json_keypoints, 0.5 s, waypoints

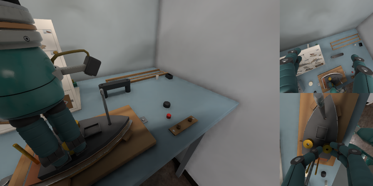R 305 98 69, 0 0 -100, -78 -63 0, 18, tips 0 -18 146, 12 17 147, -12 17 147. L 539 182 403, 50 -6 -86, -1 -100 6, 126, tips 0 75 145, 12 -74 147, -12 -74 147. Base. Head -8 32. Camera 196 -12 224, 84 -12 -53, -14 -99 0
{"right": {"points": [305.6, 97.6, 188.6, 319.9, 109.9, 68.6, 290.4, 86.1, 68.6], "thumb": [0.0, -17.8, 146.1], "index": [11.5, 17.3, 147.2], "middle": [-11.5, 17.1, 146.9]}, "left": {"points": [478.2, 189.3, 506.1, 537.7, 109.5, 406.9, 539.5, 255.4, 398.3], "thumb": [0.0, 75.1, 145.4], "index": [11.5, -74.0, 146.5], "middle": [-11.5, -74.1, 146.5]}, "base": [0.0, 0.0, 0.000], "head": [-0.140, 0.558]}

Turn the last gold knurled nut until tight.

{"right": {"points": [306.1, 96.7, 187.9, 315.9, 93.7, 67.9, 294.9, 99.4, 68.0], "thumb": [0.0, -7.5, 141.9], "index": [11.5, 9.5, 144.7], "middle": [-11.5, 10.9, 144.4]}, "base": [0.0, 0.1, 0.000], "head": [-0.141, 0.556]}
